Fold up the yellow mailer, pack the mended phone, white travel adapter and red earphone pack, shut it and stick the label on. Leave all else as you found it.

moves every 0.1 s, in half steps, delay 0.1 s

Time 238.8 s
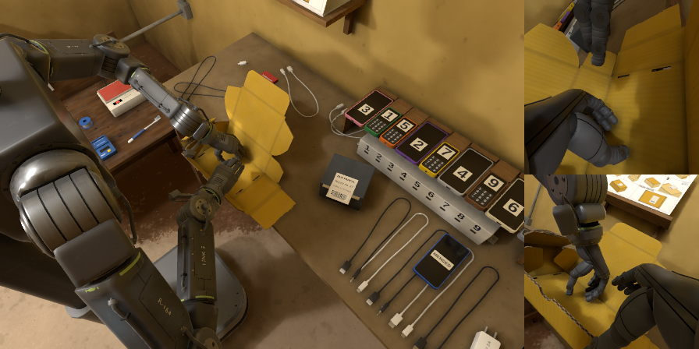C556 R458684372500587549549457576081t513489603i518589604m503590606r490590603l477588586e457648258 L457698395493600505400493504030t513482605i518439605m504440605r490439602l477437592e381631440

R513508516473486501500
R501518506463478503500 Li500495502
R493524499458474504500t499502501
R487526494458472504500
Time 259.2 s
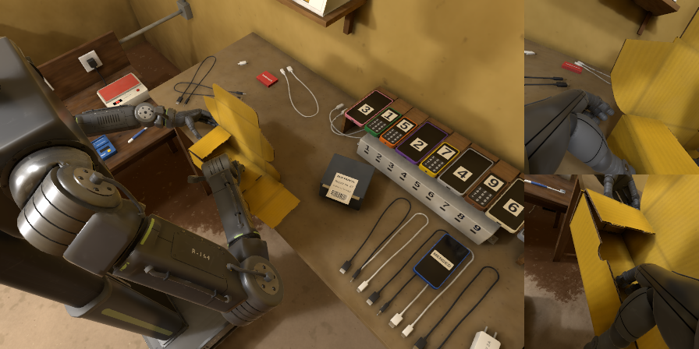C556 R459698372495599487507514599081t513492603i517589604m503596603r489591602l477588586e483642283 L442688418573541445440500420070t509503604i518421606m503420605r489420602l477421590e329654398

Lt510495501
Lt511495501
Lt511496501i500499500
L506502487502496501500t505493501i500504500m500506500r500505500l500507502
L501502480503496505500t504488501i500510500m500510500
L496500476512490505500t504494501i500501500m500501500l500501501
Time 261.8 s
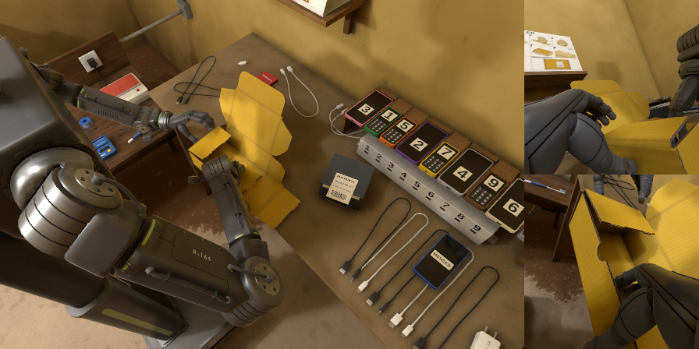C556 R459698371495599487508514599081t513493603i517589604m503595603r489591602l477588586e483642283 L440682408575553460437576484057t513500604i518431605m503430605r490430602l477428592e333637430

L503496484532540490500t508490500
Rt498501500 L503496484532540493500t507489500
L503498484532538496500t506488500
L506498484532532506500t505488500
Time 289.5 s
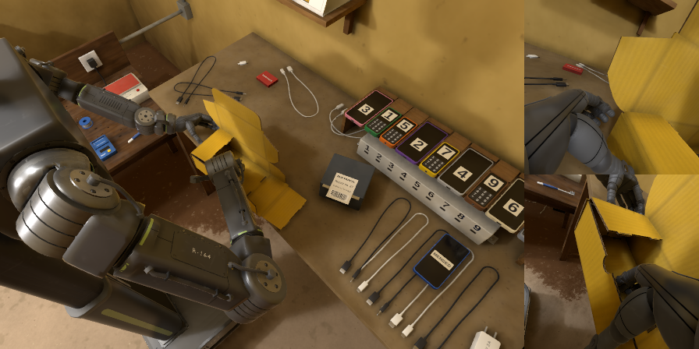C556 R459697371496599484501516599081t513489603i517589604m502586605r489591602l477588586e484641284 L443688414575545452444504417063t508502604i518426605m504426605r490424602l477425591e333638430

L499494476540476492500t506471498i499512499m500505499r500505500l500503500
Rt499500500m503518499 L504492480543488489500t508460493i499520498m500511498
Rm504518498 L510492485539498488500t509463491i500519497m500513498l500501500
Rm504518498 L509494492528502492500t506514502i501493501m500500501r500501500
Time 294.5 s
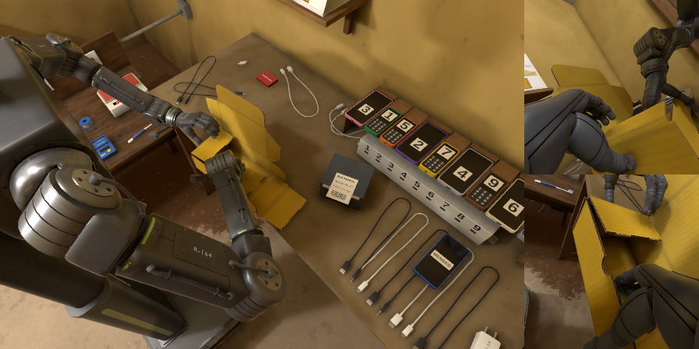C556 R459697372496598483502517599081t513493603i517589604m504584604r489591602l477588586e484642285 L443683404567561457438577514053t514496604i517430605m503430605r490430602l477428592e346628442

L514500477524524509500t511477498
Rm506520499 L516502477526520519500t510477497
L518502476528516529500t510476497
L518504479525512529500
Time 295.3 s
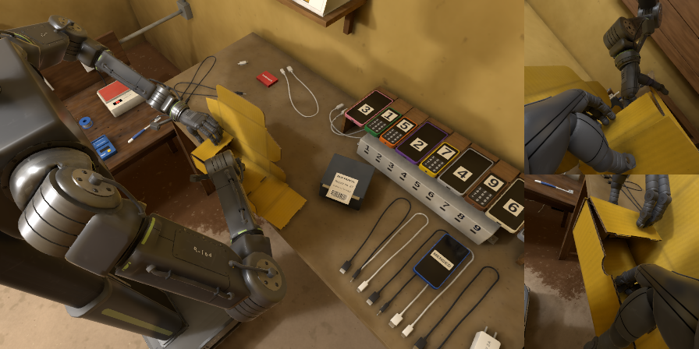C556 R459697372496598483502517599081t513493603i517589604m503585604r489591602l477588586e484641285 L444684402547581465430558541051t515494605i517430605m503430605r490430602l477428592e353619448

Lt508473496
Lt507473496
hold
Lt507473496
Lt507473496
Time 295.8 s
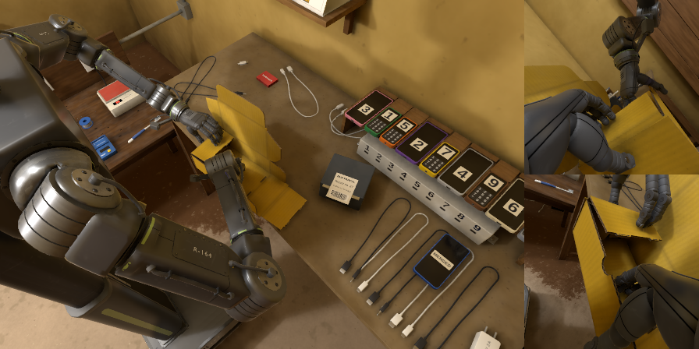C556 R459697372496598483502517599081t513493603i517589604m503585604r489591602l477588586e484641285 L444684402547581465430558541051t514494605i517430605m503430605r490430602l477428592e353619448

L512502486505504507500
L514504483516508518500t506473496
L517506480524510528500
Rm507519499 L518506479527512533500
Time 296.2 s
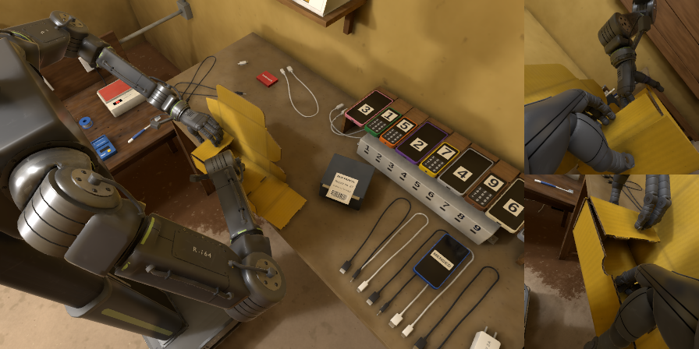C556 R459697372496598483502517599081t513493603i517589604m503585604r489591602l477588586e484641285 L444685401541585468428552546051t514493604i517430605m503430605r490430602l477428592e355617449

L517508480529512534500t506473495
L515510482529512534500t506472495
L513508485522508526500
hold
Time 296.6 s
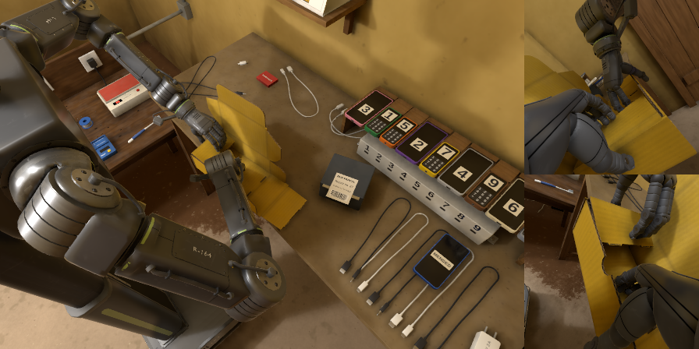C556 R459697372496598483502517599081t513493603i517589604m503585604r489591602l477588586e484641285 L445686400523595481423530557052t513494604i517430605m503430605r490430602l477428592e368607453

hold
L506502492500502503500t505471495
Lm500501500
L508500491
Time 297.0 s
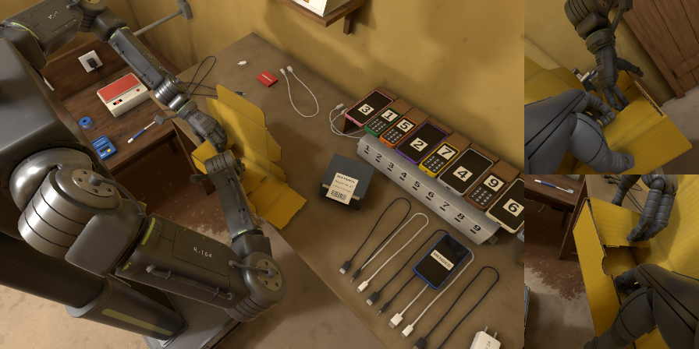C556 R459697372496598483502517599081t513493603i517589604m503585604r489591602l477588586e484642285 L445687400518597485423523559051t514493604i517430605m503430605r490430602l477428592e374602453

hold
Lt504473495
hold
Lt503473496
L507502488503502505500
L509506486514506517500t503474496m500501500
L511510483522510526500t503474496
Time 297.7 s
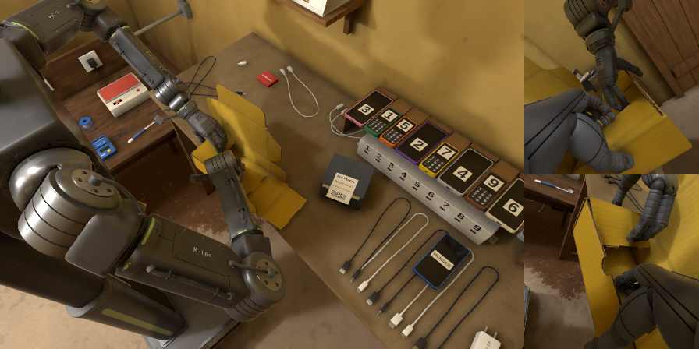C556 R459697372496598483502517599081t513493603i517589604m503585604r489591602l477588586e484642285 L445687400517598486423522559051t513494604i517430605m503430605r490430602l477428592e375601453

L511512483529512534500
L510512488525510529500t503474497
L509508492517506520500t503474497
hold
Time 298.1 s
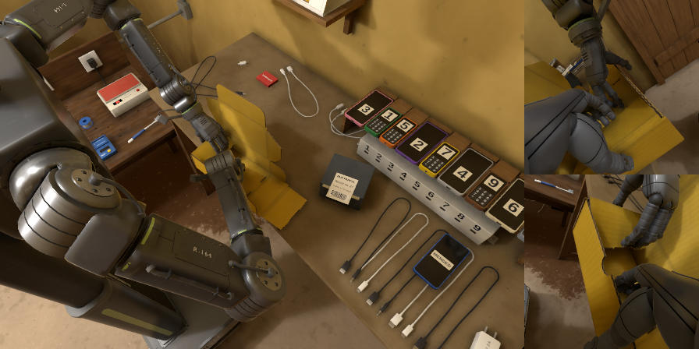C556 R459697372496598483502517599081t513493603i517589604m503585604r489591602l477588586e484642285 L445688399502600498424502565051t512495604i517430605m503431605r490430602l477428592e391591450

Lt503474497
hold
Rt499500500
Rm506518500
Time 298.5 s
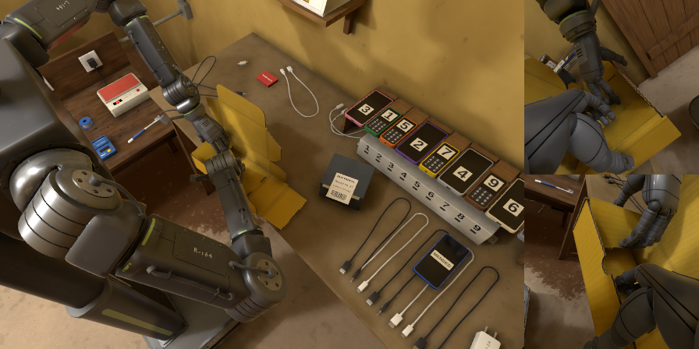C556 R459697371496598483502517599081t513493603i517589604m504585604r489591602l477588586e484642285 L445689399498600503425496566051t513494604i517430605m503431605r490430602l477428592e396588448

Lt502475497
hold
Lm500499500
hold
Rm506519499 Lt501475497
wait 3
Rt500501500
hold
Lt501474496
hold
Lm500501500
Lt500474496
hold
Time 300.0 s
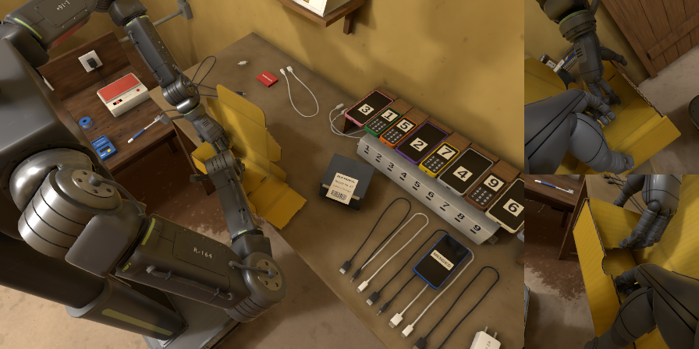C556 R459697372496598483502517599081t513493603i517589604m503585604r489591602l477588586e484642285 L445689399498600503425496566051t513494605i517430605m503430605r490430602l477428592e396588448

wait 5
Rm507520499 Lm500501500
hold
hold
hold
Rm506520498 Lt500474496
hold
hold
Lm500501500
Rm507520498
hold
hold
Rm507521498
hold
hold
L507508488494496500500t500486499i500503500r500503500l500502500
L508514484493494499500t500495500i500505500r500505500l500504500
L506518487489494501500t501497500r500505500l500504500
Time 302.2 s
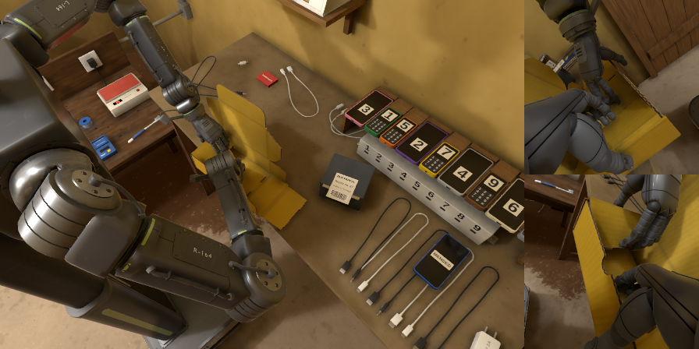C556 R459697371496598483502517599081t513494603i517589604m503585604r489591602l477588586e484642285 L445689399498600503424497565051t512494604i517431605m503431605r490430602l477429592e396588448

L501518493486496501500t502497500i500505500m500499500r500505500l500504500
L497518500483498502500t503487501i500502500m500502500l500504500
L495516503482500500500t504471498i500508499m500506499
L492516506480500499500t504457492i500514497m500510498
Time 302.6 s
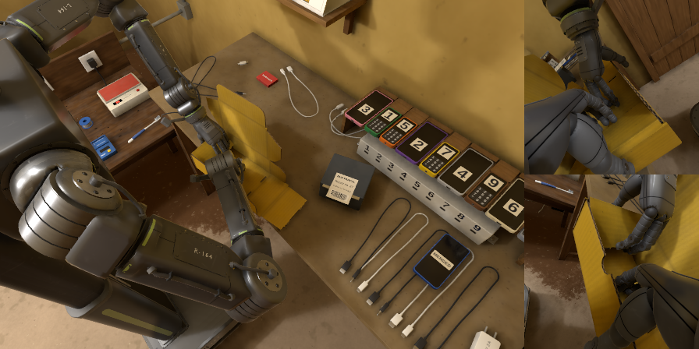C556 R459697371496599483502517599081t513494603i517589604m504585604r489591602l477588586e484642285 L445691398497600497423500564054t511500604i517436605m503431605r490436602l477434592e395591448

L492516506480500499500t505456490i500515496
Rm506521497 L495516506478500498500t505458489i500515495m500508498r500502500l500502500
L497518503478502498500t505461489i500510497m500506499r500505500l500504500
L495520506478502498500i500506498
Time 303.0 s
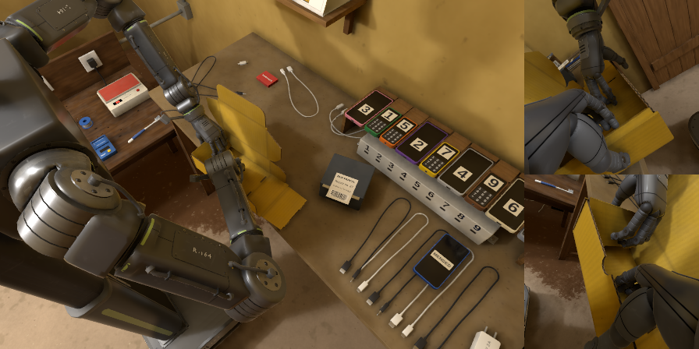C556 R459697371496598483502517599081t513494603i517589604m503585604r489591602l477588586e484641285 L443692399497599488423506563030t511488604i517450602m503441603r490437602l477436592e393592449

L492520509478502498500t505467490
R501532493m507521498 L487522513480502496500
R503532490 L484524513481502495500i500503499
R506532487m507520498 L488522508t503476492
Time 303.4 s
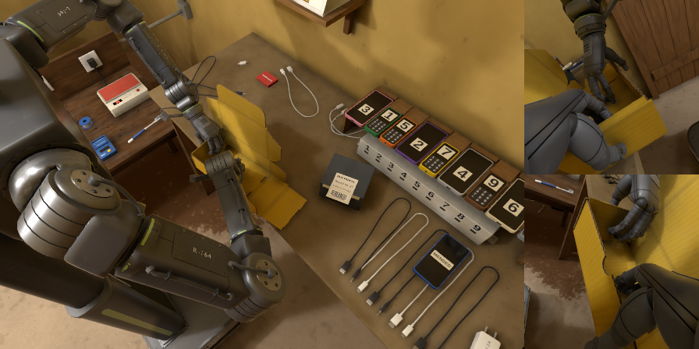C556 R459697371496598483502517599081t513494603i517589604m503585604r489591602l477588586e484642285 L441694401498598478423513563016t512478602i517453601m503445602r490442602l477440592e390594450

R507532485 L495522503t503478492i500506499m500502500l500501500
L498520499497500500500t503478491i499513496m500508499r500506500l500507500
Rt500499500m504517499 L501520496500500503500r500509500l500509500
Rt500497500m504515500 L502522494504500508500
